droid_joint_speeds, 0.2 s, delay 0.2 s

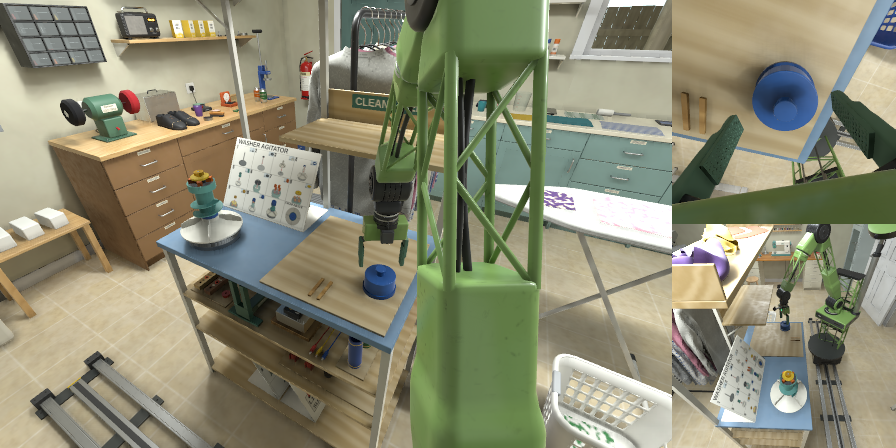R joints 15 23 127 0 30 0, 626 -150 107, 0 0 -100, -25 -97 0, 104. Torso joints 566. Base. Head -17 33. Camera 25 168 667, 80 -25 -55, -29 -96 0

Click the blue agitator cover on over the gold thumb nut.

[0.00, 0.12, 0.10, 0.00, -0.22, 0.00, 0.00, 0.000, 0.000, 0.000, 0.00, 0.00, 0.00]
